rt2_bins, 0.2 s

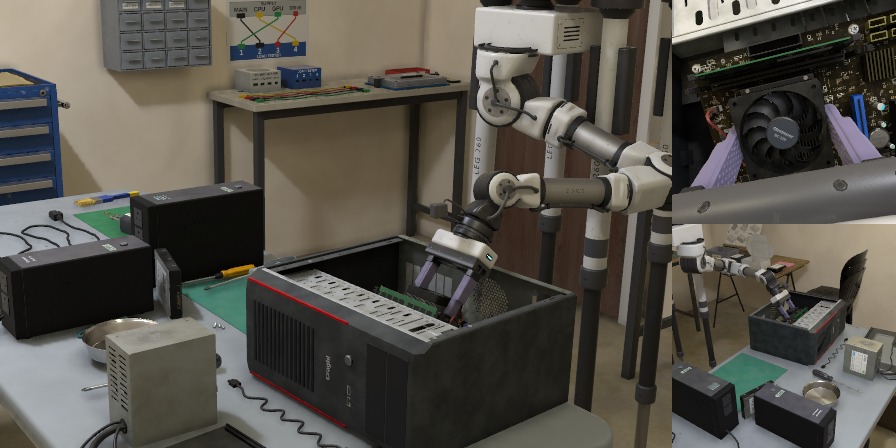R 670 209 140, 63 -3 -78, -4 -100 1, 73. Base. Camera 1837 1256 731, -64 -71 -28, -75 67 1

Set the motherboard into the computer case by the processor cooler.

0 131 128 113 129 153 128 108 128 128 128
